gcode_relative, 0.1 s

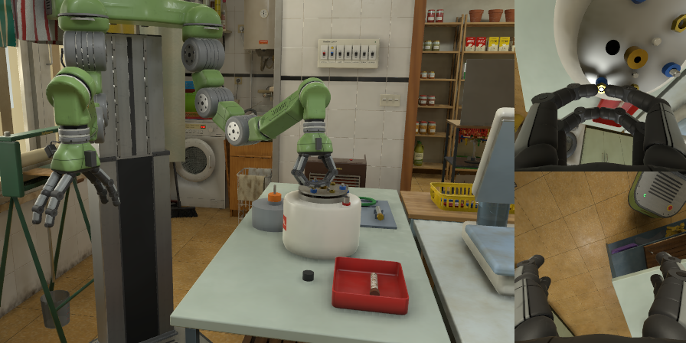R 511 -379 206, 0 -1 -100, -38 92 -1, 126, tips 19 -86 139, 18 86 140, -18 86 139, -18 -86 139. L 620 211 192, 16 -10 -98, 51 86 0, 7, tips 18 13 131, 18 -11 131, -18 -6 130, -18 6 130. Base. Camera 1479 -674 503, -76 61 -21, 62 78 1

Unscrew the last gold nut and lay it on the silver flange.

T2 G91 G1 X1.1 Y4.2 Z0.1 A0.0 B0.0 C12.4 S0.0
